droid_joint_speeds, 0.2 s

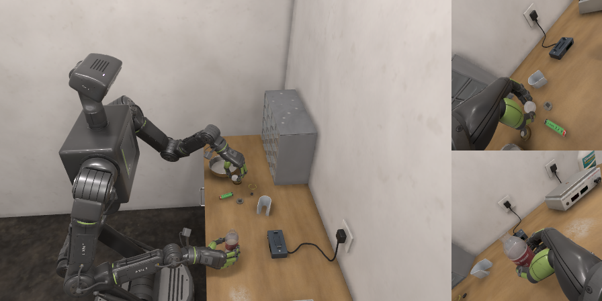R joints -20 22 -7 115 -3 -18 101, 445 -196 68, 63 70 -33, 74 -67 -1, 42, tips 16 19 124, 20 76 125, 4 76 125, -12 73 122, -28 72 109. L joints 29 13 -26 114 18 -95 15, 488 98 139, 1 0 -100, -95 32 -1, 22, tips 15 -27 124, 24 -64 125, 6 -64 126, -10 -42 56, -22 -42 51. Torso joints 461. Camera 390 -919 1074, 5 79 -61, 100 -7 -1

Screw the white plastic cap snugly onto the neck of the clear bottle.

[0.00, 0.01, 0.00, 0.05, 0.01, -0.05, 0.00, 0.72, 0.000, 0.000, 0.000, 0.000, 0.000, 0.000, 0.000, 0.000, 0.000, 0.000, 0.000, 0.000, 0.000, 0.000, 0.000, 0.35, -0.11, -0.47, 0.13, -0.36, -0.55, 0.98, 0.93, 0.000, 0.000, 0.000, 0.000, 0.000, 0.000, 0.000, 0.000, 0.000, 0.000, 0.000, 0.000, 0.000, 0.000, 0.000, 0.000]
